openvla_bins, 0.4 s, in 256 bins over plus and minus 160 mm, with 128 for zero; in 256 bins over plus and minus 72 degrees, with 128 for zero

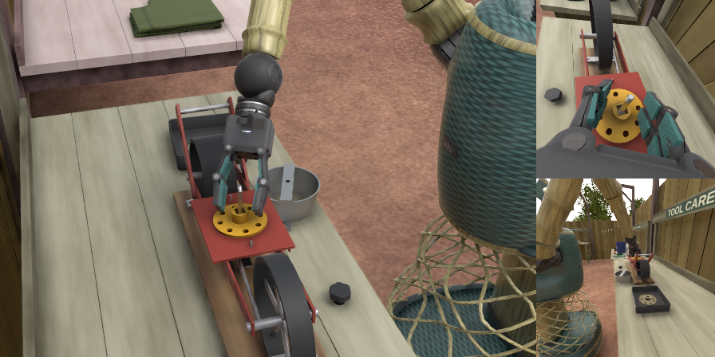R -50 39 1184, -14 96 -24, -98 -11 14, 54. Camera 861, 0 -83 -55

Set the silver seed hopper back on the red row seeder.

144 87 135 128 127 128 124
